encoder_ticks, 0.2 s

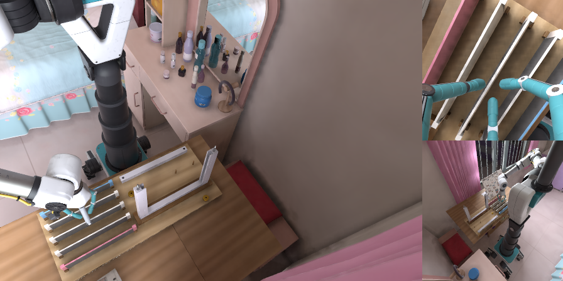R joints 86 59 -125 110 -114 55 61, 388 -277 93, 8 -4 -100, -100 0 -8, 24, tips 0 -19 200, 16 9 199, -15 9 199. Torso joints 483. Base. Camera 805 -234 1109, -38 41 -83, 56 82 15
3029,2720,630,3302,756,2679,2742,24,0,-19,200,16,9,199,-15,9,199,483,0,0,2048

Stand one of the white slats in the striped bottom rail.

2997,2703,629,3273,740,2654,2748,24,0,-19,200,16,9,199,-16,9,199,483,0,0,2048
